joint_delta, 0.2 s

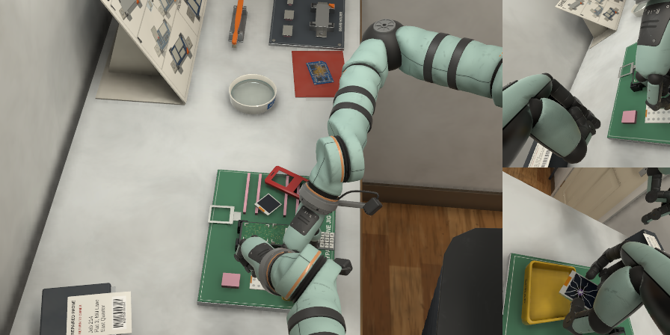R joints 79 45 -71 118 76 -68 53, 433 15 63, 0 -1 -100, 51 86 -1, 18, tips 14 18 91, 14 60 92, 5 37 54. L joints 90 73 -80 128 66 -49 68, 490 104 143, 16 -13 -98, -76 62 -21, 0, tips 18 -37 68, 15 -38 104, 5 -37 63. Torso joints 205. Base. Camera 343 795 1185, 14 -65 -75, -97 -23 1

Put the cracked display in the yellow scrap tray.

R485477488519439463609485t500503499i500496499m500499501 Lt500500500i500498500m500500500
